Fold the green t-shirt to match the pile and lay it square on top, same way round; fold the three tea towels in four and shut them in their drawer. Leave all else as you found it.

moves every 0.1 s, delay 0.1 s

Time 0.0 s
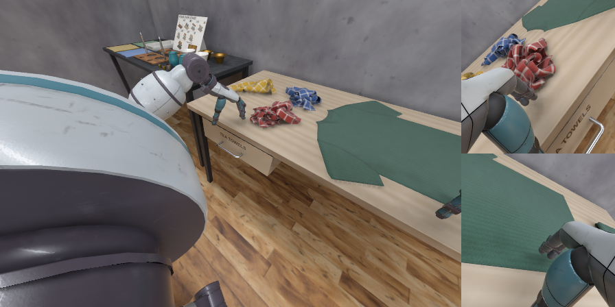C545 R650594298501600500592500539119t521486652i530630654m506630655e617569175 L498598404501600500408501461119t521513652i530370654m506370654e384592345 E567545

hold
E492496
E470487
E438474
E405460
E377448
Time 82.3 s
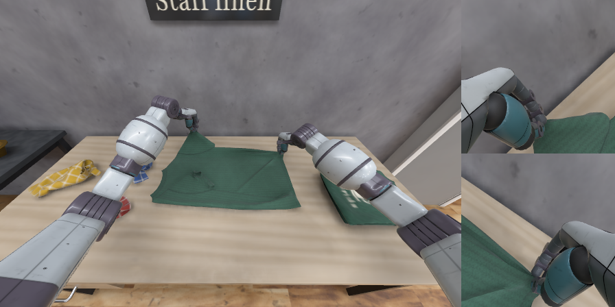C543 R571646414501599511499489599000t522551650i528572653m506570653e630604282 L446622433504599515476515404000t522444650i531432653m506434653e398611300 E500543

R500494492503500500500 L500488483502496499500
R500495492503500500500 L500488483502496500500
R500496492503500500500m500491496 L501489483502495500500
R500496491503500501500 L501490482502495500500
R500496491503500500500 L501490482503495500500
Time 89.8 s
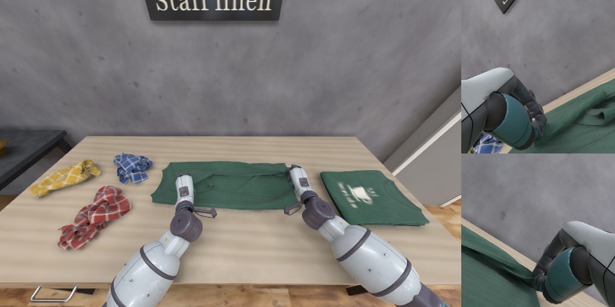C543 R572652372500571570500430571000t519556650i526569654m505567653e636627217 L447651361476571566524571433000t522444650i531432653m506434653e399651214 E500543

R501503493
R500502495
hold
R500500499
hold
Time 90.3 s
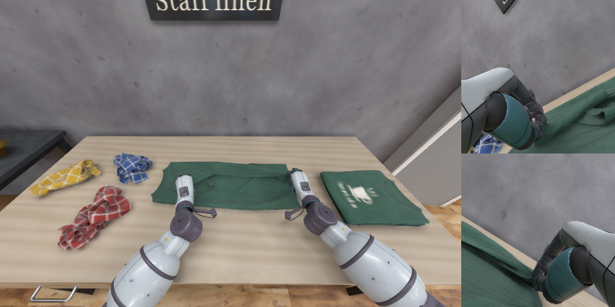C543 R572653369500571570500430571000t519556650i526569654m505567653e636627215 L447651361476571566524571433000t522444650i531432653m506434653e399651214 E500543

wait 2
R500499501499500500500t506524489i503477490m502491496 L500499501499500499500t502490496i499510496m500503498
R500497502497500500500t504511496i503485495m501496498 L500497502497500498500t501498500i499504499m500499500
R500493502496500500500t503492502i502499499m501505501 L500494501496500498500t500511503i499495501m500492502
R500491499495500500500t502482503i503509500m500511501 L500492499494500498500t500519503i500489501m500487502
R500490496494500500500t502478503i502514500m500515501 L501489495494501498500t500520502i500487501m500487501
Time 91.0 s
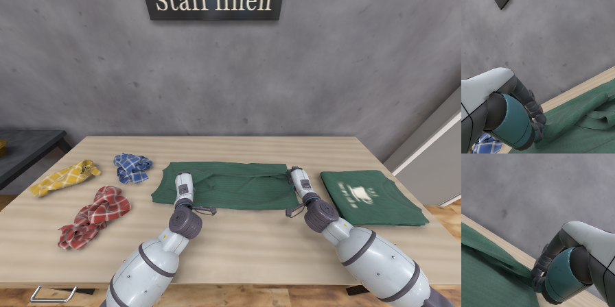C543 R572651369500575566500434575003t521548652i529571653m506572654e640623219 L447649361478575562526566429006t522454652i530428654m506426654e399651217 E500543

R500487495493500500500m500510501e520477514 L501487493494502498500t500512501
R501488493493500499500t500494500i500505500m500504500e520476513 L502487491494503498500m500497500
R501487493494500499500t499500500 L502487490494504498500
R501488492494500500500t500501500m500499500 L502487490494504499500
R501486493494500501500t500501500i500499501 L503486490494504499500
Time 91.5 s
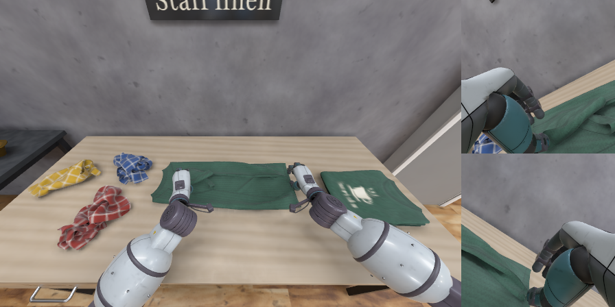C543 R573645366501582558500442582028t521534653i530582654m506582654e649612224 L449642356484582555523557421027t521466653i530418655m506419654e394648219 E500543

R503487493494500500500 L503487492494503498500e491495508
R504487494494500500500 L504488494495503498500e493495510
R504486494494499500500 L505488495495503498500e496497511
R505487494494500500500 L505489495495502499500e498498512
R506487494495500500500 L505489495495502499500
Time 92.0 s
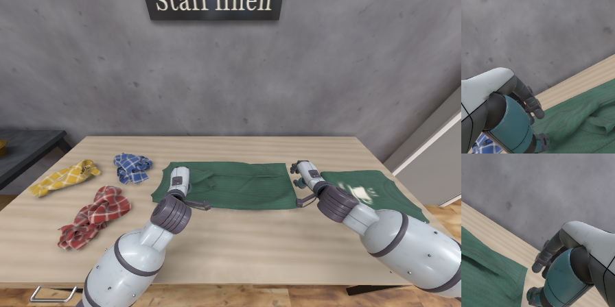C543 R575638362500587549500451587026t521534653i530581655m506581655e655601228 L451636352489587548521549415027t521466653i530418655m506419654e391647224 E500543

R507487493495500500500 L506489495495503499500
R508487493495500500500 L506489496495503499500
R508487493495500500500 L506490496494502499500
R508488494495500500500 L506491497495502499500
R508490495495500500500 L505493497496502499500
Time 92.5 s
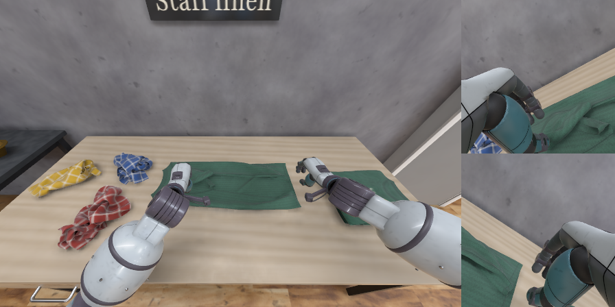C543 R579631358500591541500459591026t521534653i530581655m506581655e661590228 L455631350492591540517541410027t521466653i530418655m506419654e391646231 E500543

R506493496 L504495498497502499500
R504495498498500500500 L502496499
R502497499 L501498500499500500500
L501499500499500500500
hold
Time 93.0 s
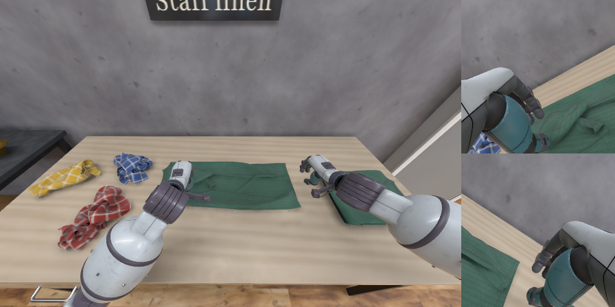C543 R581629357500593538500462593026t521534653i530581655m506581655e663585229 L456629349494593537516538409027t521466653i530418655m506419654e392646233 E500543

L500500500
hold
B500499500
B499496500
B498493500
B498490500
B498487500
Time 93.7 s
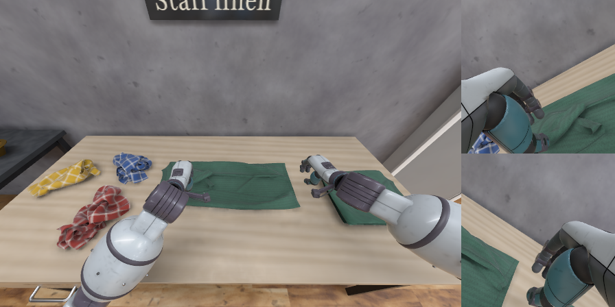C543 R581629357500593538500462593026t521534653i530581655m506581655e664585228 L456629349494593537516537409027t521466653i530418655m506419654e393646233 E500543

B497484500
B496482500
B495480500
B495477500
B495475500
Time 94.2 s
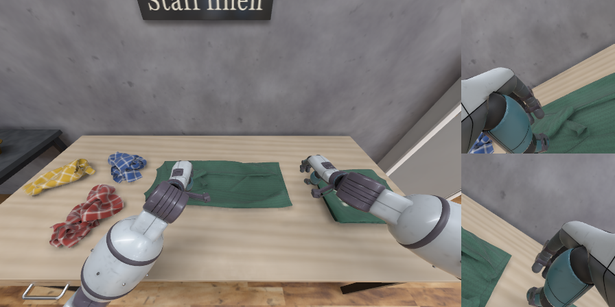C543 R581629357500593538500462593026t521534653i530581655m506581655e664585228 L456629349494593537516537409027t521466653i530418655m506419654e394646233 E500543

B494473500
B493470500
L500500500 B493468500
B493467500
B493466500
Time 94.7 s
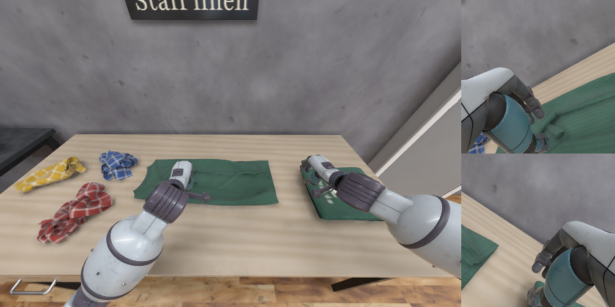C543 R581629357500593538500462593026t521534653i530581655m506581655e665585228 L456629349494593537516537409027t521466653i530418655m506419654e394646233 E500543

B492464500
B492463500
B492462500
B492461500
B491460500
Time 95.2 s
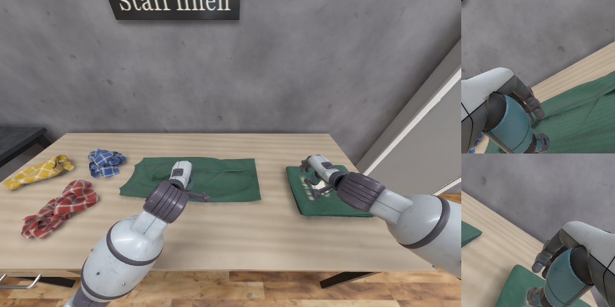C543 R581629357500593538500462593026t521534653i530581655m506581655e665585228 L456629349494593537516537409027t521466653i530418655m506419654e394646233 E500543

B491460500
B492460500
B492460500
B491460500
B491460500
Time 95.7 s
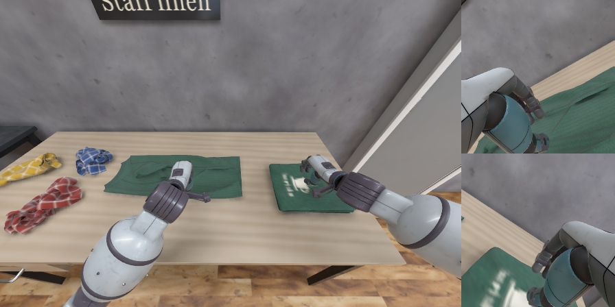C543 R581629357500593538500462593026t521534653i530581655m506581655e665585228 L456629349494593537516537409027t521466653i530418655m506419654e394646233 E500543

B492461500
B492462500
B492463500
B492464500
B493466500
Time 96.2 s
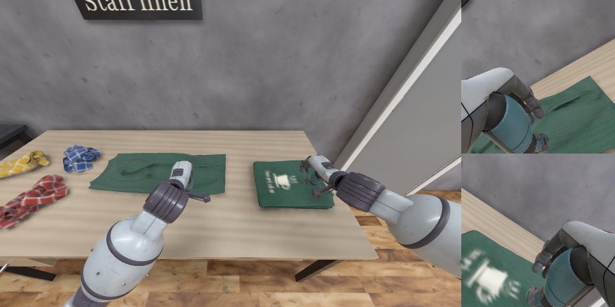C543 R581629357500593538500462593026t521534653i530581655m506581655e665585228 L456629349494593537516537409027t521466653i530418655m506419654e394646233 E500543

B493467500
B493469500
B494471500
B494473500
B495475500
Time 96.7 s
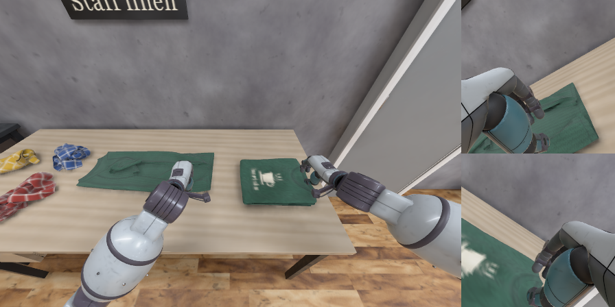C543 R581629357500593538500462593026t521534653i530581655m506581655e664585228 L456629349494593537516538409027t521466653i530418655m506419654e393646233 E500543

B495478500
B496481500
B496483500
B497485500
B498488500
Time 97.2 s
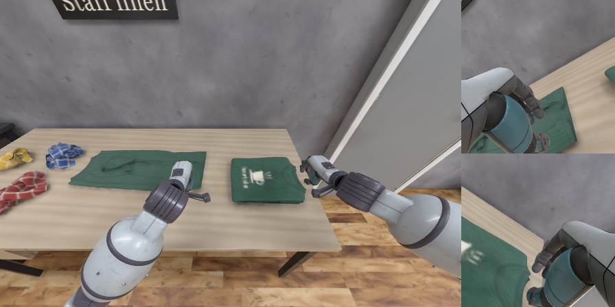C543 R581629357500593538500462593026t521534653i530581655m506581655e664585229 L456629349494593537516537409027t521466653i530418655m506419654e393646233 E500543

B498491500
B498494500
hold
hold
hold
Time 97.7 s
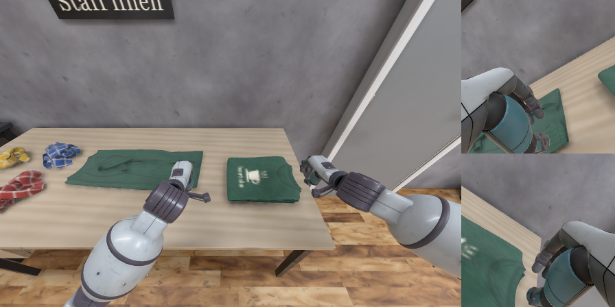C543 R581629357500593538500462593026t521534653i530581655m506581655e663585229 L456629349494593537516538409027t521466653i530418655m506419654e392646234 E500543

hold
hold
hold
hold
hold
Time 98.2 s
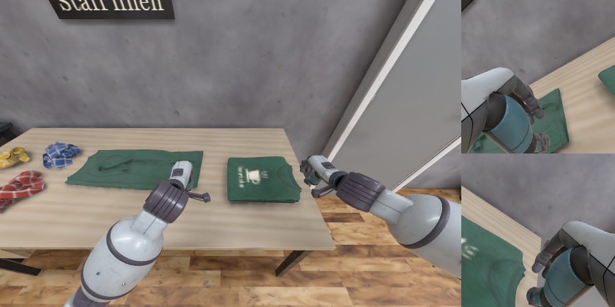C543 R581629357500593538500462593026t521534653i530581655m506581655e663585229 L456629349494593537516537409027t521466653i530418655m506419654e392646233 E500543

R491499501499499500500t500499500i500502500m500502500 L497500506499502500500t500501500i500499500m500499500
R482498501498497500500t500497500i500503500m500503500 L494500513498504500500t500503500i500497500m500497500
R472497502497495499500 L491500521497506500500
R466497503496494499500 L489500526496508500500
R460497504495494500500 L488500529496509500500
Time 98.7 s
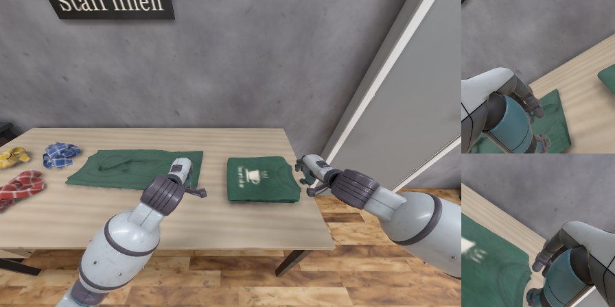C543 R572628357499594535495465594032t521532653i530584655m506584655e658593236 L453629355496594534510534407032t521468653i530416655m506416654e387642240 E500543

R457497504495493500500e479524532 L488499531496510500500
R456498504495493499500e478522534 L488499531495510500500
R457498504495493499500 L489499531495510499500
R456499504495493500500 L491500530495510499500
R456498504495492500500 L492500529496510499500
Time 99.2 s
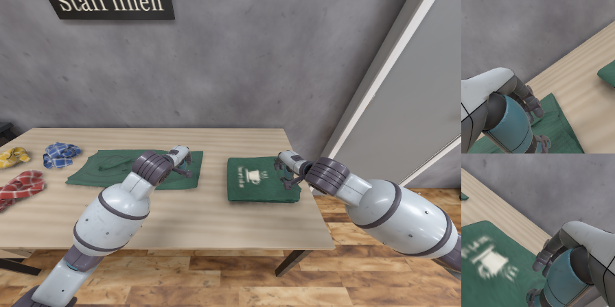C543 R549627359497597526483474595032t521531653i530584655m506584655e645606253 L448630371500597525492525404032t521468653i530415655m506416654e380633253 E500543

R456499504495492500500 L493499529496510499500
R457499504495493500500 L495499528496510500500
R457500504496494500500e470512534 L497499527496510500500
R456500504496494499500 L499500526496509500500e498486524
R455501505497494499500 L500501526497507500500e501487523
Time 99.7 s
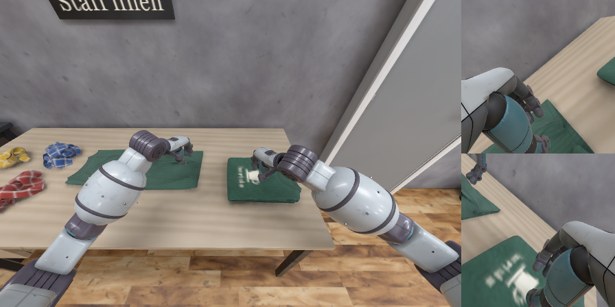C543 R525627360495598517470482594032t521531653i530584655m506584655e629614272 L445629386504599517475517405032t521468653i530415655m506416654e378625266 E500543

R454501505498494499500 L501502526498506500500
R454504504498495499500 L502505525498506500500
R453504504498495500500 L503505525498506501500
R454506505497495500500 L503505525498506501500
R454507506498495499500 L503507525498506501500
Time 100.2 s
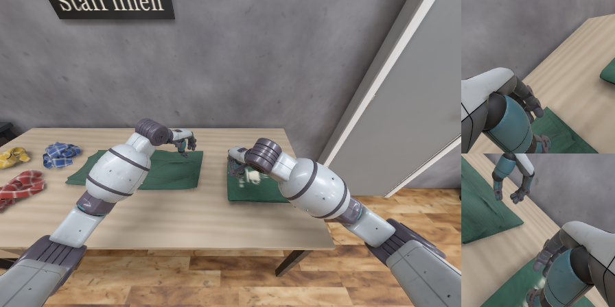C543 R500629363496599511460488591032t521531653i530584655m506584655e608620286 L446631399504599511463512408032t521468653i530415655m506416654e382620278 E500543

R454509505498495499500e463504522 L503508525498506501500
R455509505498495499500e465502520 L503509524498506501500
R457510505498495499500e465502517 L503510522498506501500
R458511505498495500500e466503514 L504511521499506500500
R460512504498495500500e468503512 L504512520499506500500
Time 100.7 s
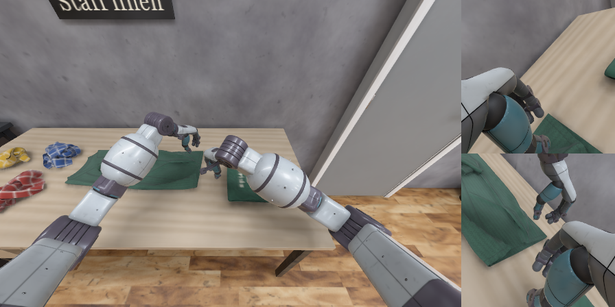C543 R476634365498600506452493587032t521531653i530584655m506584655e588621297 L448636412503600506453506412032t521468653i530415655m506416654e389616289 E500543

R463514504498495499500e469502510 L503513519498506501500
R465516504498496500500e472502508 L502514517498505501500
R468520503498496500500 L501517515499504501500
R474525502499497500500 L502521511499503501500
R479526502500498500500 L501520509500502501500
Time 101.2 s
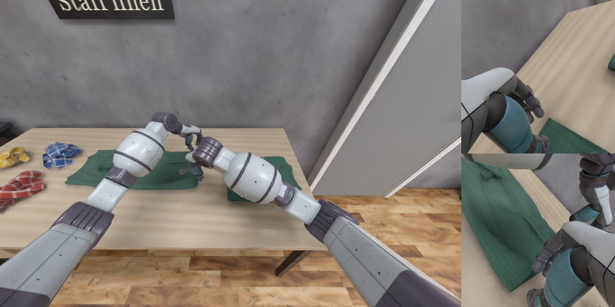C543 R457642367499600502445498583032t521531653i530584655m506584655e573622301 L449645421502600502444503417032t521468653i530415655m506416654e395613296 E500543

R485523501500498500500 L501518506
R491516501 L501513504500501500500
R496508500
R499503500 L500501501
hold
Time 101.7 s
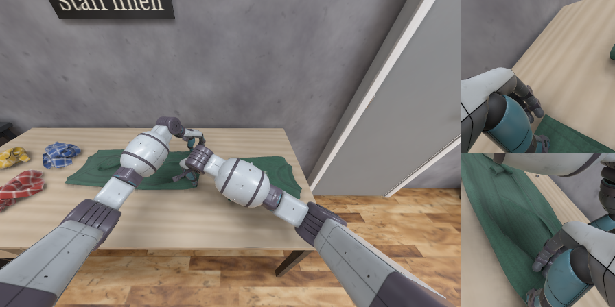C543 R451651368499600501443499582032t521531653i530584655m506584655e569624299 L450651423501600501443502418032t521468653i530415655m506416654e398614297 E500543

hold
R500501500 L499502500
R501505498 L499505500
R502510497 L500509500
R502512498 L501511500
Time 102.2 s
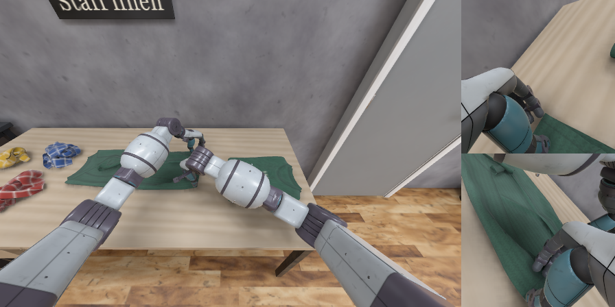C543 R451653367499600502443498582032t521531653i530584655m506584655e570625298 L450654424501600501443502418032t521468653i530415655m506416654e398615297 E500543

R501511499 L501511500
R500508500 L500508500
R500506500 L500505500
L500506500
R500505500m500501500
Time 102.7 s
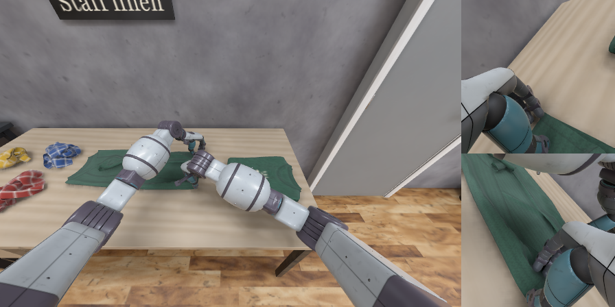C542 R451656368498600503443497582032t521531653i530584655m506584654e570626298 L450656424501600502443502418032t521468653i530415655m506416654e399615297 E500543

R500504500t500501500 L499505501t501500500
Ri500500499 L499504501
hold
Rt500502500i500498500m500499500 Lt500499500i500502500m500502500
R499503501t501506499i500498500 L500504500t500494499i499505499
R499504502t502520494i500488497m500494498 L499504499t502480495i499514496m500506498
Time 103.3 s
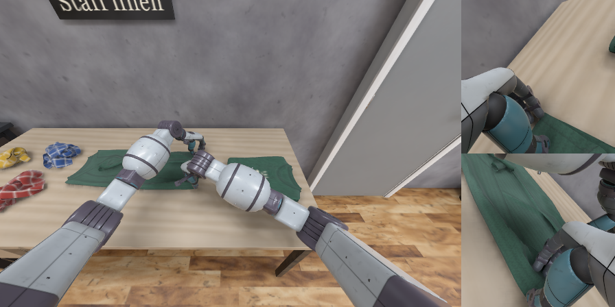C543 R451656368499600502443497582029t521534653i530584654m506584654e570626298 L450656424501600501443501418030t521468653i530418655m506417654e399615297 E500543

R499504502t503533488i500479493m500489496 L498504498t504466489i499521493m500511496
R499503502t503532487i500478493m501489496 Lt504466487i500521492m500512495
R499502502t502520492m501492498 L499501499i500514495m500509497
R499502502t502518492i499485495m500494499 L499501498t502485494i500513496m500506499
Rt502520491i499484494m500494499 L499502498t503484493i499515495m500504500
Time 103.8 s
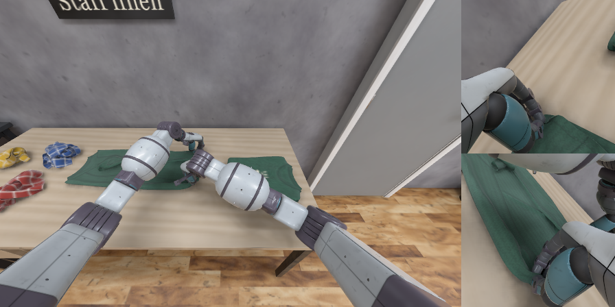C543 R450656368499600502443498582000t523555648i530572652m506572651e569626298 L449657423501600502443502418000t522443646i530431651m506431650e398616295 E500543

R499503502t502521491i499482494m500494499 L499504498t503483492i499517493m501505499
R499503503i500481493m500494498 L498505498t504481492i499519493m501505499
Rt503522490i500480493m500493498 Lm500505499
R499504502t503524489i500479492m500493498 L498505499t504480491i501520492m500504499
R499504503 L497505498t505478490i501522491m500505499
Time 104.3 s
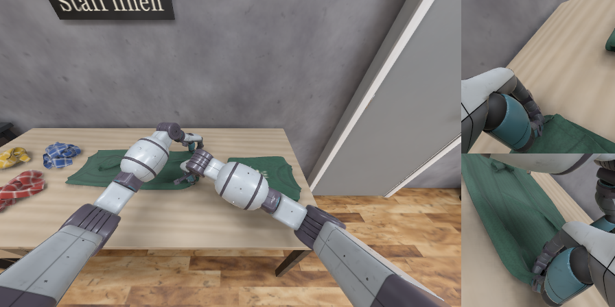C543 R450656369499600502443498582000t523554649i530572653m506568651e568626299 L449657422501600502443503418000t521442648i528431653m506435650e397617295 E500543

R498505503t503525488i499479491m501493497
R499504503t503526488i499478491 L498505498t505478489m500505498
Lt506476488i504524490
Lm501506498
Rt502526487m500492497 L499505500
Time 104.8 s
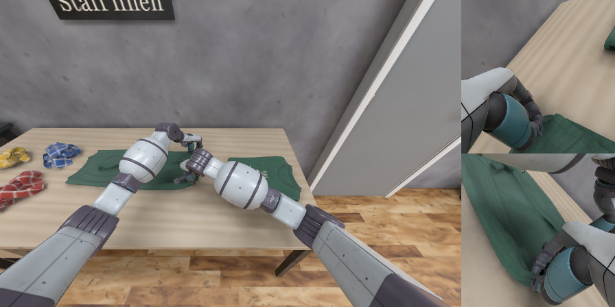C543 R449656370499600502443498582000t524555649i532571654m507568651e568626299 L448657421501600502443503418000t522442648i532433653m506437651e396617294 E500543

Rt502527487i497478490 Lt504476488
L500505500m500505498
Ri498477490
Lt504476488
R500505501
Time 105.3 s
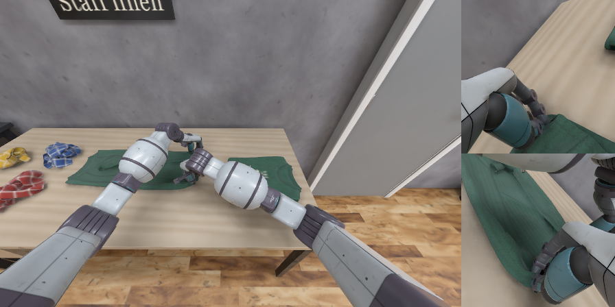C543 R449656370499600502443498582000t524556650i534570654m506567652e568626299 L448657421502600502443503418000t522441648i534434653m506438651e396617294 E500543

Rm500492497 Li495522490
Lm500505497
hold
Rt503527486m501492496 Lt505475487i499525489m500506497
hold
R500504500
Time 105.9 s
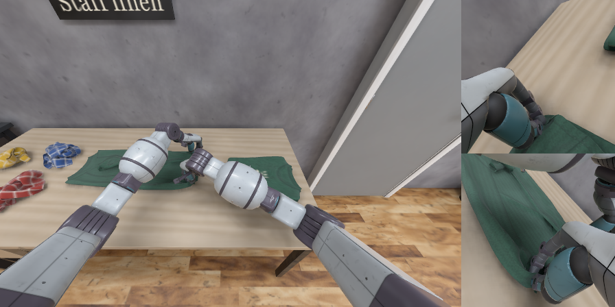C543 R449656370499600502443497582000t524556650i535570653m506566652e568626299 L448657421502600502443503418000t520441649i529433654m506439651e396617294 E500543

R500502500 L500503501i499525488
R500500500 L500501501499500501500t506474487
R500496499 L500497501
R500492499 L501492501m501506497
R501489499499499500500 L502488501
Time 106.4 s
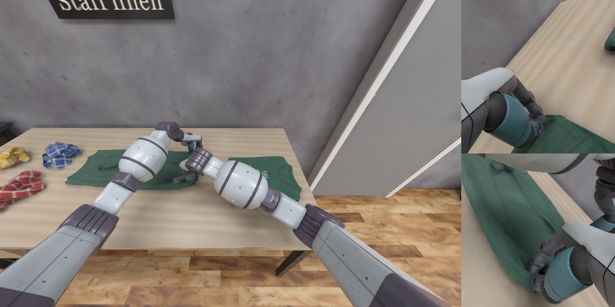C543 R450654369499600502443498582000t524556650i535569653m506566652e568625299 L448655421501600501443501418000t520441649i530433654m505439651e396616294 E500543

R502488499 L502487500
R503489499 L503489499
R503490499 L503490500
R502494500 L502493500
hold
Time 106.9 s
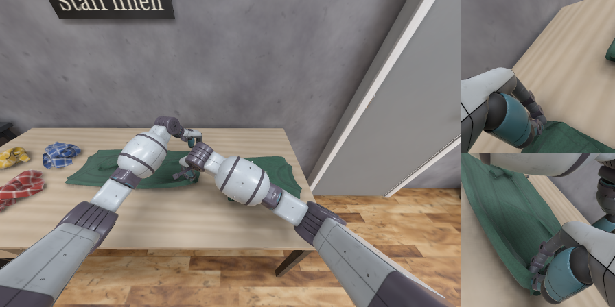C543 R451648369499600501442499582000t524556650i535569653m506566652e569624300 L449649421501600501443502418000t520441649i530433654m505439651e396614295 E500543

L500501500
R500500500 L500500500t505476487i499524488m501506497
Lt504482491i499520492m500503499
Lt503488494i500516494m500501500
L500501499500499500500t502495496i500510496m499497501
L500501499500497500500t500514501i501493500m498485503
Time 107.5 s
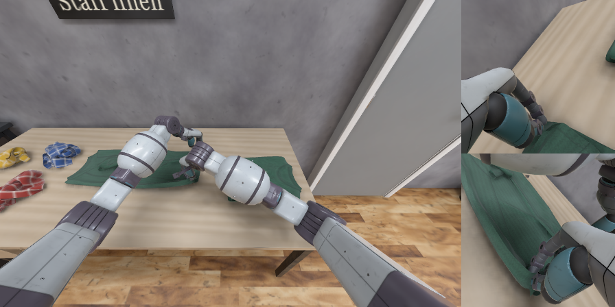C543 R451648369499600501442499582000t524556650i535569653m506566652e569624300 L449649421501600501443501418000t521442649i532433655m505438652e396614295 E500543

L499500498500496500500t499532503i502477502m499473504
L499500498500494500500t499533503i502474502m500476502
L499501497500493500500t500522502i499482501m501485501
L500501497500493500500i498494499m501494499
L499501497500492500500t501501501i498500499m501498500
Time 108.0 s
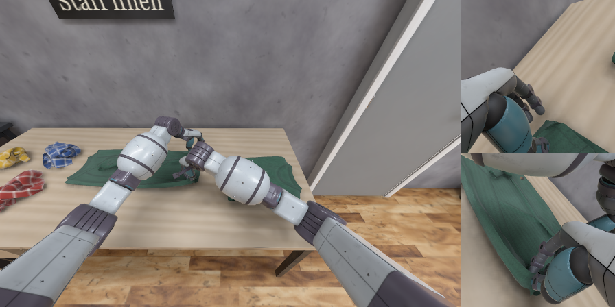C543 R451648369499600501442499582000t524556650i535569653m506566652e569624300 L449649420501600501451502413046t520476652i532408656m504410655e395616293 E500543

L499501497500492500500
L499502496499492501500
L500503496499492501500
L500505498499494501500m500501499
L500505499t501499500i499501499
